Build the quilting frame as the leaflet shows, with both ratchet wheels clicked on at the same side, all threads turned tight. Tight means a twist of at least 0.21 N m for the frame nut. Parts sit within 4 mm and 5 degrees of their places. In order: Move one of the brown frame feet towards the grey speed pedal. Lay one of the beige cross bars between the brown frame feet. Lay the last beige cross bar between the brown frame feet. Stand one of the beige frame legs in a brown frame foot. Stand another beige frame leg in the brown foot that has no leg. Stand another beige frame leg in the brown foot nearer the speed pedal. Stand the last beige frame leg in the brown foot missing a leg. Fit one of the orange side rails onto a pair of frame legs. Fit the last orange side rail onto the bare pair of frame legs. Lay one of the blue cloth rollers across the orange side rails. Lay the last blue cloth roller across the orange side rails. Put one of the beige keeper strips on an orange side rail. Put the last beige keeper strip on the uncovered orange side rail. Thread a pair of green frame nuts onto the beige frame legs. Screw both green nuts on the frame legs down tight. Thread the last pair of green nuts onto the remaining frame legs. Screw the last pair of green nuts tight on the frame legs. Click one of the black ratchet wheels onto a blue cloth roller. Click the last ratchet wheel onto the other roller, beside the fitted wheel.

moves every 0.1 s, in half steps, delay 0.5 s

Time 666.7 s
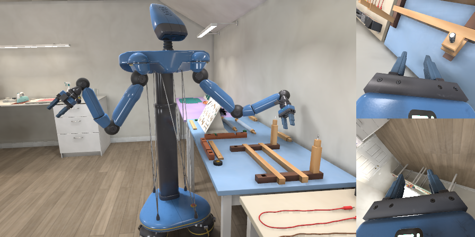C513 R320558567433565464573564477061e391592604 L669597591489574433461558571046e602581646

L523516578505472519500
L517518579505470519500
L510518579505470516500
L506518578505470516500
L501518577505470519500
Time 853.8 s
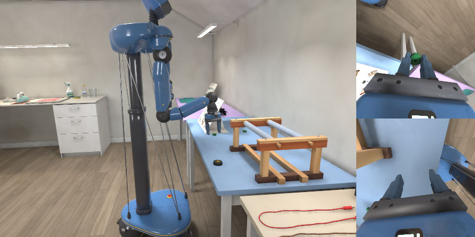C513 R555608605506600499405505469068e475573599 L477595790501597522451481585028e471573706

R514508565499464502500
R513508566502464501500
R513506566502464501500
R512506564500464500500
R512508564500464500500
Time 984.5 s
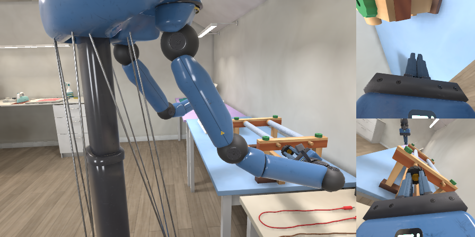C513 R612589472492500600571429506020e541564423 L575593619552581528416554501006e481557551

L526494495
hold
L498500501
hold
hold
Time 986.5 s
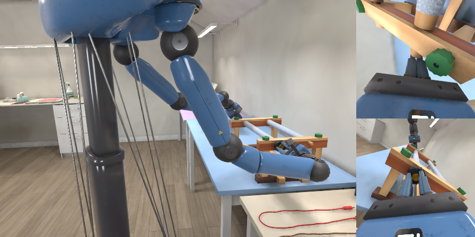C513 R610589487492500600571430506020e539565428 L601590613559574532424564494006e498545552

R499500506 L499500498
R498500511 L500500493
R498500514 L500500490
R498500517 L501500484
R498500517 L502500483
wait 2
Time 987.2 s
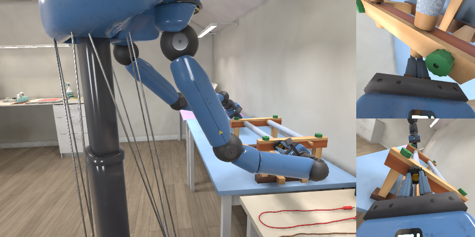C513 R610589489492500600571430506020e539565428 L601590612559574532424564494006e498545552

R497500520 L503502478
R497500522 L504502475
R496500525 L505504469
R496500528 L505504466
R497500530 L504504465
hold
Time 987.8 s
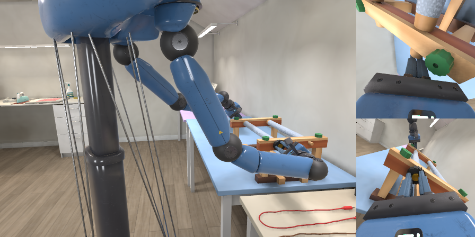C513 R610589489492500600571430506020e539565428 L601590612559573534424564494006e498545551

hold
L507504465
R496500528
R497500522 L505504474
R498500514 L505504484
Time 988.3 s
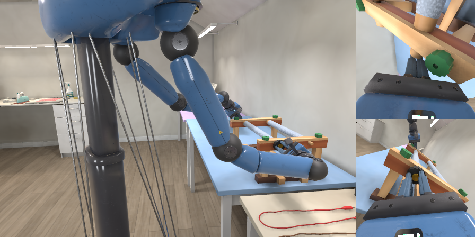C513 R610589489492500600571430506020e539565428 L601590612559573535424565494006e498546551

R498500507 L504504492
R498500501 L501502502
R499500496 L500500507
R500500493 L500500513
R500500493 L499500516
R500500493 L498500514
R500500493
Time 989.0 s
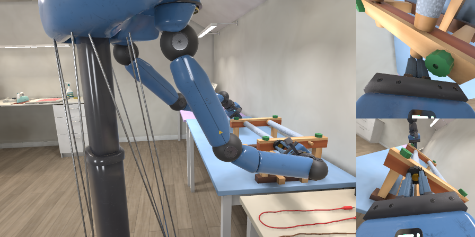C513 R610589489492501600571430506020e539565428 L601590612559573533424564494006e498545551

R501500494
hold
hold
hold
R500500500
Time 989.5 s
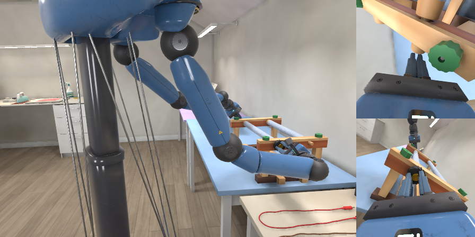C513 R610589488492500600571430506020e539565428 L601591616559574532424564494006e499543554

R500500503
R499500506
R499500506 L500498500
hold
hold
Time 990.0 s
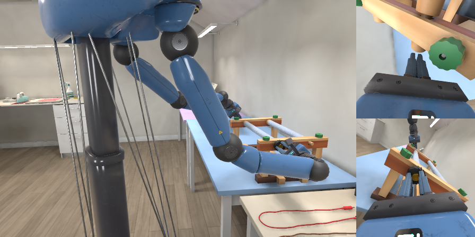C513 R610589488492500600571430506020e539565428 L601590616559574532424564494006e499543554

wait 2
R500500503
hold
R500500503
R500500503
hold
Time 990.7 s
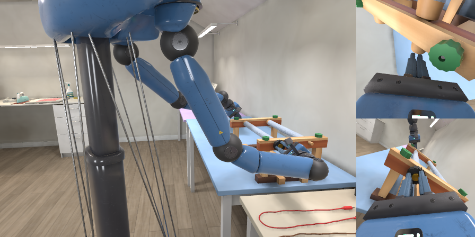C513 R610589489492500600571430506020e539565428 L601590616559574532424564494006e499543554

R500500503
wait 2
L487500512500502503540
R500500503500500500513 L468502524500504507540
L439506525503508510540
R500500497 L414508519502510513540
R502500479 L400508512502512516540
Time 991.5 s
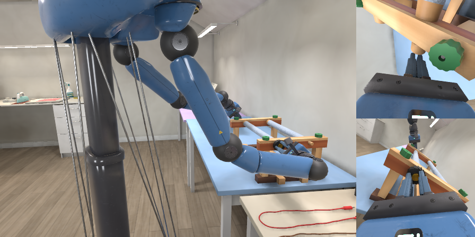C513 R610589489492500600571430506020e539565429 L601590616559574532424564494006e499543554

R505496459497500500500 L394508504502512516530
R516484461490496497500 L390510497502510516500
R527470475482490493500 L392508493501510514500
R538456497476486491500 L394508492501510514500
R545448514471486491503 L392510493501510514500
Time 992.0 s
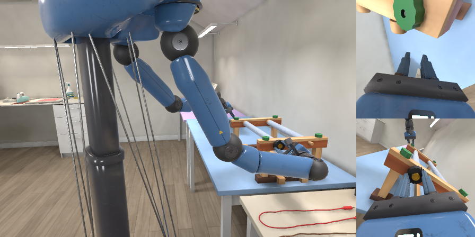C513 R610589489492500600571430506033e539565428 L585592621555578530418557500037e492549555

R548438531468486491500 L392510493499510516500
R546432545470486490500 L393508490499510516500
R543430555472488489500 L392506488501510514500
R540432560473488490500 L390506487501510514500
R537432563473490490500 L392506486501510514500
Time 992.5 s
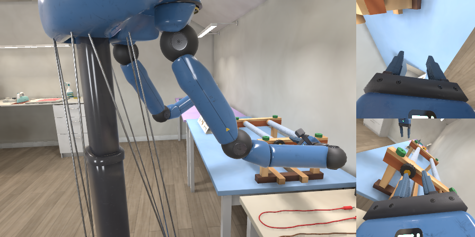C513 R617581482485516598566428522033e545562426 L556594619546585526411545510060e475560550

R532432563473492490500 L392504486501508514500
R529432566474492489500 L392504486501508514500
R526430565474492489500 L392504486501508514500
R523428565476492491500 L391504484501508514500
R521428564474494489500 L391502484501510514500
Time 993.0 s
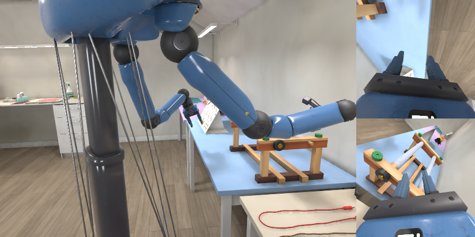C513 R630563496476544587555433549036e563548434 L526596616537590522407533519060e461567543

R516426565474494489500 L392502483501510514500
R512424563474494489500 L391502481499508516500
R508426561476496488500 L391502481499508516500
R505430556476498488500 L391500481501508514500
R501442544480498490500 L393500480501508514500
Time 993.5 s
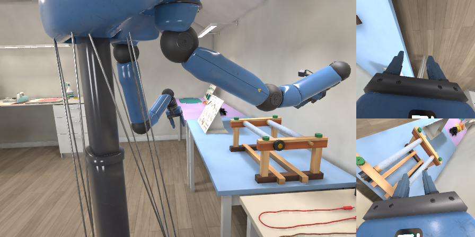C513 R637544515475566571544443569036e577528449 L496597612527594520406521527060e450571534

R497454530487498492500 L392500478501508514500
R498476514494500495500 L392498478502506516500
L392496478500506517500
L393496477499508516500
L393496477499508516500
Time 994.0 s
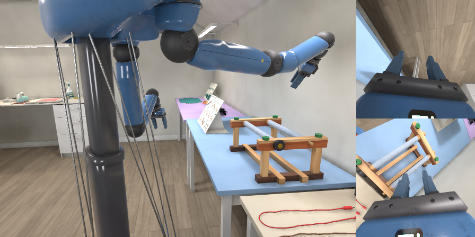C513 R640524531480583552536457583036e582499466 L467597607516597519407509535060e443573525

L392496476500508517500
L390496477502508516500
L393496477501506514500
L400494477501506514500
L420494482500506513500
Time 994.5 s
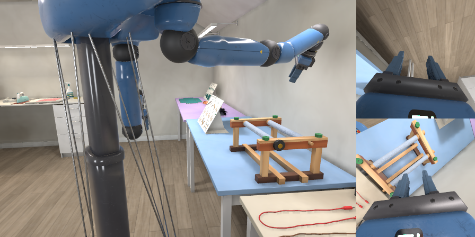C513 R640520534482586548534459585036e582490470 L437596600505598519409496542060e442573518

R500500500 L443496487500504510500
L468498494
L489500498500500503500
hold
hold
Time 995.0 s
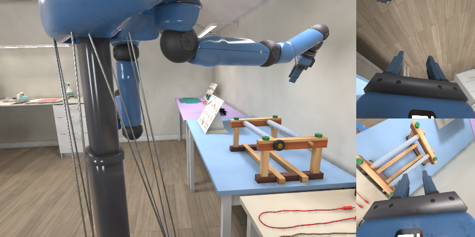C513 R639520534482586548534459585036e582490470 L409595594494598520414485548060e442573517

hold
B502502501
B506507503
B510512506
B514517509
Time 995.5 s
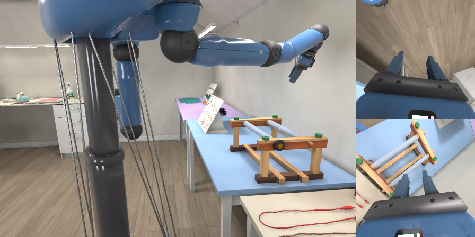C513 R639520534482586548534459585036e582490470 L404595593490598519415482549060e442573517

B518522511
B522526512
L500502503 B525530514
B527533516
B529536518
B531538519
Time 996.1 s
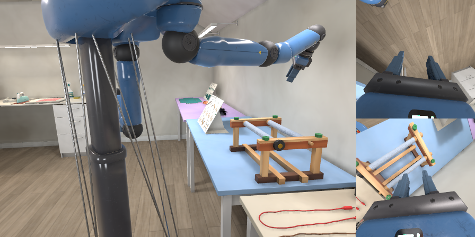C513 R639519542481585548533459585036e582490478 L402594597490598520414482548060e442573523

B533540519
B533541520
B534542521
B534542521
B534541520
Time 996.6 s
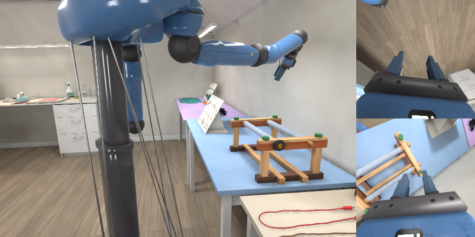C513 R636520576478586547528459587036e583490508 L397595616489598519411482543060e440573544

B532539519
L499498498 B531538519
B529536518
B527533516
B525529514
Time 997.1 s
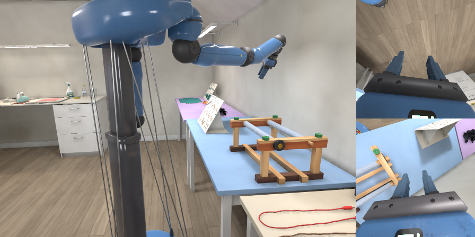C513 R629520620475586545521459589036e581490547 L387595641487598518408482536060e436573573

B522526513
B518521511
B514517508
B510512506
B506507504
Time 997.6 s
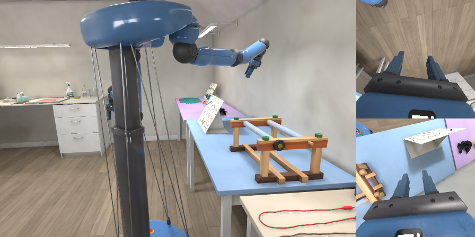C513 R619520658472586543514460590036e577490582 L376595663486598517406482529060e430573598

hold
B502501500
B504502501
B508504503
B511505505
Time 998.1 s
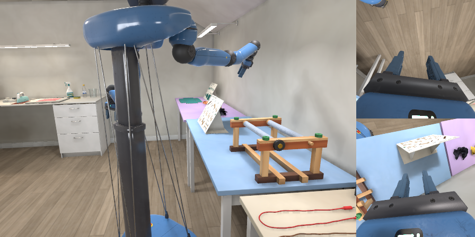C513 R613520679470586542511460591036e574490601 L370595674486598516405482526060e427573611

B515506506
B517508507
B520509507
B522510508
B524510509
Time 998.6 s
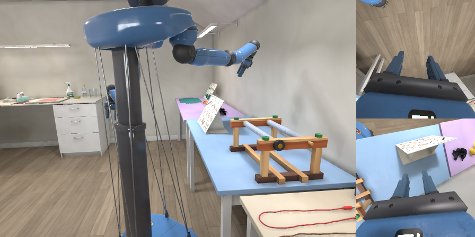C513 R613519681470586542510459591036e574490605 L370594675486598517405482525060e427573613

B526511511
B528512512
B530514512
B532515512
B533515513
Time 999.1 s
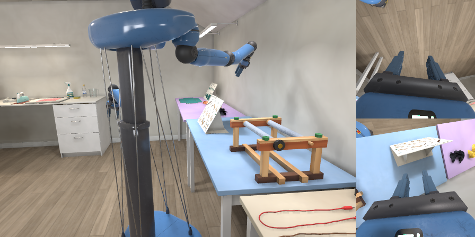C513 R613520697469586541508459591036e576490619 L370595684485598516404482522060e429573623

B534515514
B535515514
B536516514
B536516514
B536516515
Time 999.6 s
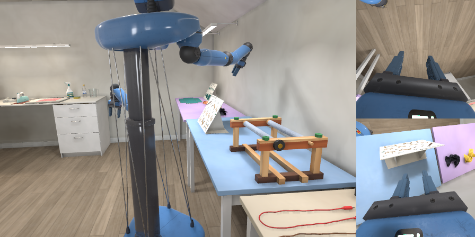C513 R611520721467586540504459591036e578490641 L370595697484598515403482518060e431573639

B536516515
B536516514
B535516513
B534515513
B532514513
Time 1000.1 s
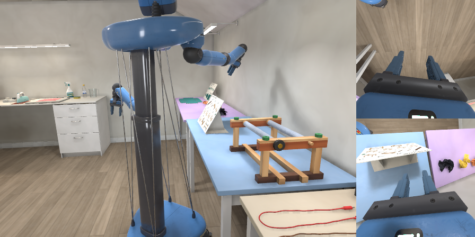C513 R609520750465586538499459591036e580490668 L369595713484598514403482513060e433573658

B531514513
B530513512
B528512511
B525511510
B523511510
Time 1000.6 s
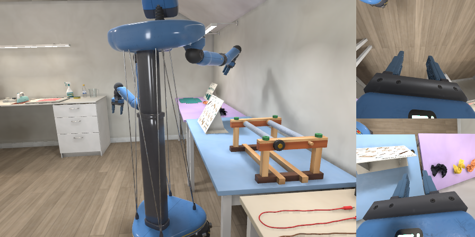C513 R604520779463586536494459591036e580490695 L367595729483598513402482507060e434573678

B521510509
B519508507
B516507506
B513505505
B510504504
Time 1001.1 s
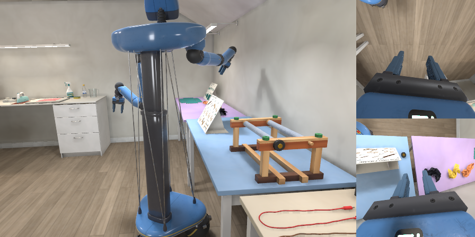C513 R599520802461586534490460591036e579490718 L364595741482598512402482503060e434573693

B507503503
B504502502
hold
hold
hold
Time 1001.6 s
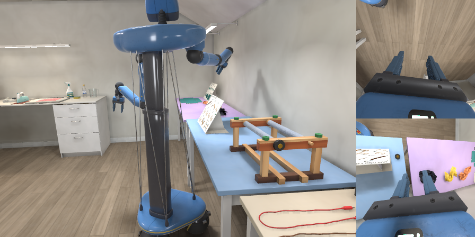C513 R596520817460586533487460591036e578490732 L363595749482598512402482500060e433573703

hold
hold
hold
hold
hold
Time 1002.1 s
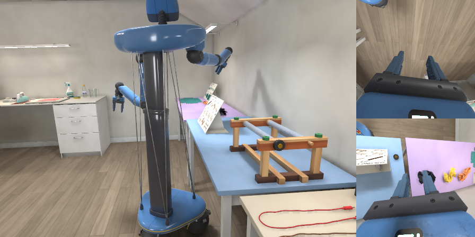C513 R595520819460586533487459590036e578490734 L362595751482598512402482500060e433573705

hold
R500500498 L500500498
R500508500e500508500 L500508500e500508500
R500518500e500518500 L500518500e500520500
R500528500e500528500 L500528500e500530500
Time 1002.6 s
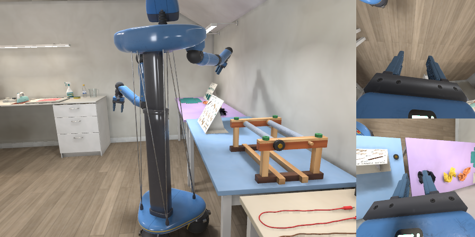C513 R595520819460586533487459590036e578490734 L362595751482598512402482500060e433573705

R500536500e500536500 L500536500e500536500
R500546500e500544500 L500546500e502540498
R500550500e500548500 L500550500e504540498
R500544500e500544500 L500544500e502540498
R500538500e500540500 L500538500e500540500
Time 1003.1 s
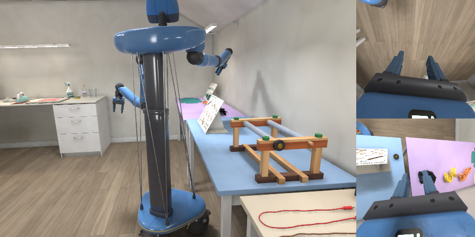C513 R595523819460586533487459590036e578492734 L362598750482598512402482500060e433575705

R500536498e500540500 L500538500e500540500
R500538498e500540500 L500540500e500540500
R500540500e500540500 L500540500e500540500
R500538500e500538500 L500538500e500540500
R500540500e500540500 L500538500e500540500
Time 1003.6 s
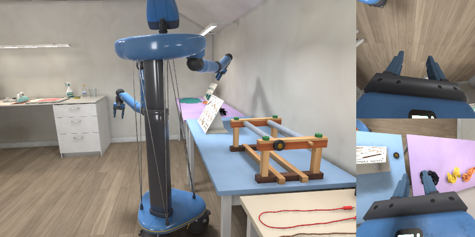C513 R595535819460586533487459590036e578504734 L362610750482598512402482500060e434586704

R500538500e500540500 L500538498e498540500
R500538500e500540500 L500540498e500542500
R500538500e500540500 L500540500e498542500
R500542498e500544500 L500542500e500542500
R500540498e500542500 L498540500e500540500
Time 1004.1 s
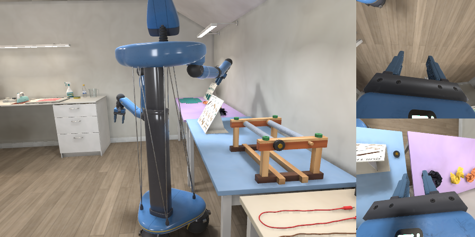C513 R595546819460586533487459590036e578515734 L362621751482598512402482500060e434597704

R500538500e500538500 L500536500e498538500
R500536500e500538500 L500536500e500538500
R498538500e500540500 L500538500e500540500
R500540500e500540500 L500540500e500540500
R500538500e500538500 L500538500e498540500
